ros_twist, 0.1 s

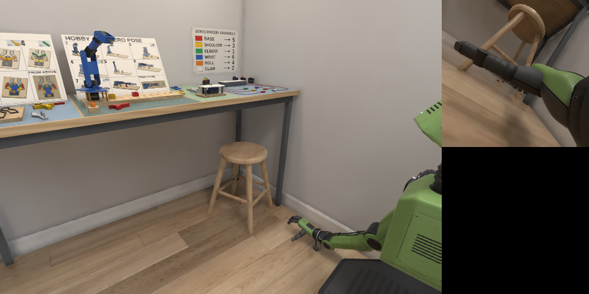R 585 -337 46, 73 -7 -68, 67 -7 74, 47, tips 123 19 41, 21 80 125, 4 81 126, -12 80 122. Base. Camera 68 723 990, 68 -64 -37, -68 -73 0

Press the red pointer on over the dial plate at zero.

twist: {linear: {x: 0.000, y: 0.000, z: 0.000}, angular: {x: 0.00, y: 0.00, z: 0.00}}
gripper: {position: 0.047}
thumb: {thumb_x: 0.000, thumb_y: 0.000, thumb_z: 0.000}
index: {index_x: 0.000, index_y: 0.000, index_z: 0.000}
middle: {middle_x: 0.000, middle_y: 0.000, middle_z: 0.000}
ring: {ring_x: 0.000, ring_y: 0.000, ring_z: 0.000}
cmd_vel: {linear: {x: 0.000, y: 0.000}, angular: {z: 0.04}}
